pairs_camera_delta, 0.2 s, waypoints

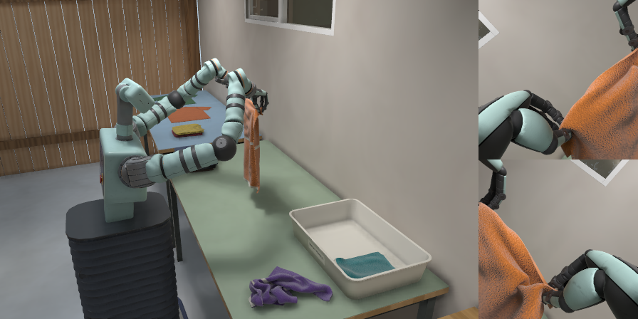R 92 -211 1665, 15 79 59, 80 -45 39, 0, tips 15 30 105, 18 45 106, 3 39 104. L 25 -274 1826, 27 92 28, -95 31 -8, 0, tips 16 -35 103, 18 -53 104, 3 -42 107. Base. Camera 939, -3 -92 -38

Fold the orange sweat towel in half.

R: position x=+0 y=+0 z=+0 rotation rx=+0.1 ry=-0.1 rz=+0.0 thumb thumb_x=+2 thumb_y=+33 thumb_z=-17 index index_x=-3 index_y=-26 index_z=-13 middle middle_x=+1 middle_y=-8 middle_z=-5 | L: position x=+0 y=+0 z=+0 rotation rx=+0.1 ry=-0.1 rz=+0.0 thumb thumb_x=+1 thumb_y=-23 thumb_z=-13 index index_x=-1 index_y=+12 index_z=-4 middle middle_x=+1 middle_y=+15 middle_z=-9 | base forward=+0 left=+0 turn_left=+0.0
